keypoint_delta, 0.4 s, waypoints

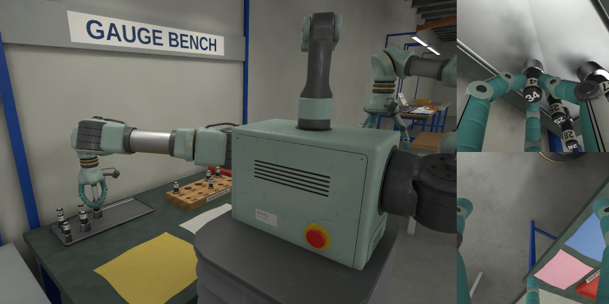R 466 191 832, 0 100 0, -75 0 66, 142, tips 0 -82 147, 71 41 147, -71 41 147. L -500 451 928, 0 100 0, 55 0 -83, 15, tips 0 16 146, 15 -8 146, -13 -7 146. Base. Camera 1372, 0 26 97, 100 0 0

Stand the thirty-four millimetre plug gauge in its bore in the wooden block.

R500500500500500500500500500 L500490500491499513508499488t500486493i481510489m519510489 B500500500
